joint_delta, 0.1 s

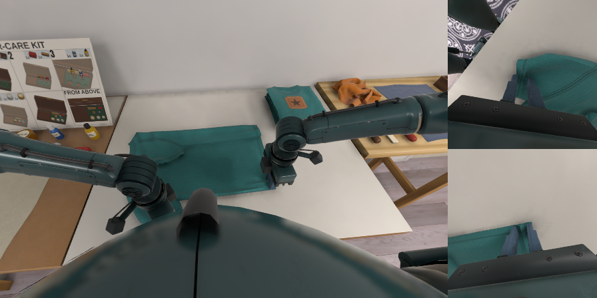R joints 85 46 -115 117 74 -67 -17, 363 -178 795, -1 0 -100, -100 -4 1, 20. L joints 85 39 -119 129 66 -69 38, 289 133 795, -1 0 -100, 84 54 -1, 21. Torso joints 378. Base. Head -6 52. Camera 104 -7 1300, 62 -6 -78, -10 -100 0

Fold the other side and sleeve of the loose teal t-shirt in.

R497503498505496501504499 L498502498505496499503497
